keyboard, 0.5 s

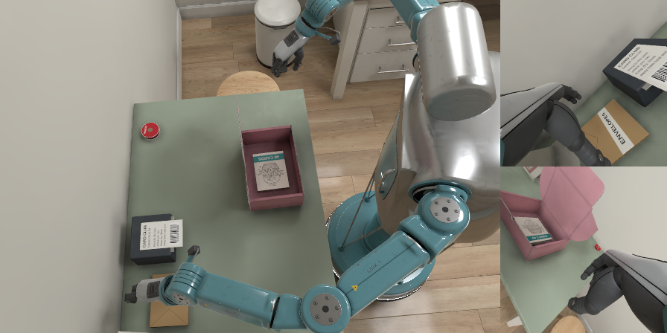R 70 989 820, 0 100 0, -92 0 -40, 27, tips 15 18 124, 15 75 125, 7 44 74. L -268 1060 176, 0 100 0, 100 0 3, 96, tips 15 21 119, 21 -114 120, 4 -114 121. Base. Camera 1143, -4 89 45, 100 4 0

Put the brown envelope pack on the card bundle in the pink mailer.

L> d6 f27 w1 q1
